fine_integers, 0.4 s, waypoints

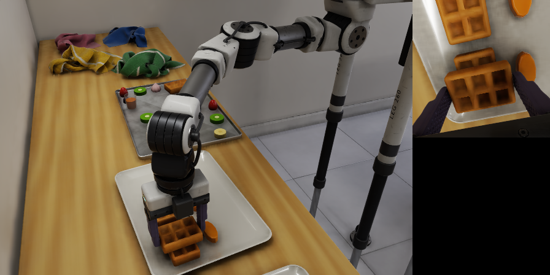R 767 433 47, 0 -1 -100, -97 -23 0, 82. Base. Camera 799 929 583, -15 -82 -55, -98 19 -2
76654,43277,4663,24592,-19464,124,8187,0,0,0

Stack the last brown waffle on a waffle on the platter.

76641,43300,5237,24597,-19454,123,9293,-13,-2,1
